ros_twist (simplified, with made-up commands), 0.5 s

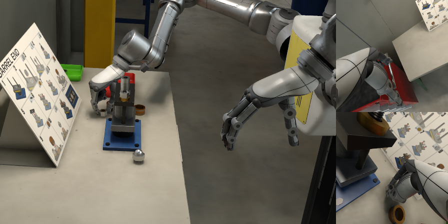R 679 -165 24, 0 0 -100, 94 35 0, 6, tips 16 36 134, 17 68 134, 7 48 67, -11 47 60. L 417 531 319, 0 0 -100, -100 0 0, 104, tips 9 10 133, 25 -112 135, 7 -113 135, -11 -113 131. Base. Camera 725 1293 750, -16 -88 -44, -99 13 8

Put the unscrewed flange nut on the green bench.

right_twist: {linear: {x: 0.000, y: -0.001, z: -0.013}, angular: {x: 0.00, y: 0.00, z: 0.00}}
right_gripper: {position: 0.011}
right_thumb: {thumb_x: -0.005, thumb_y: -0.046, thumb_z: 0.014}
right_index: {index_x: -0.006, index_y: 0.043, index_z: 0.012}
right_middle: {middle_x: 0.000, middle_y: 0.000, middle_z: 0.000}
right_ring: {ring_x: 0.000, ring_y: 0.000, ring_z: 0.000}
left_twist: {linear: {x: 0.000, y: 0.000, z: 0.000}, angular: {x: 0.00, y: 0.00, z: 0.00}}
left_gripper: {position: 0.104}
left_thumb: {thumb_x: 0.000, thumb_y: 0.000, thumb_z: 0.000}
left_index: {index_x: 0.000, index_y: 0.000, index_z: 0.000}
left_middle: {middle_x: 0.000, middle_y: 0.000, middle_z: 0.000}
left_ring: {ring_x: 0.000, ring_y: 0.000, ring_z: 0.000}
cmd_vel: {linear: {x: 0.000, y: 0.000}, angular: {z: 0.000}}
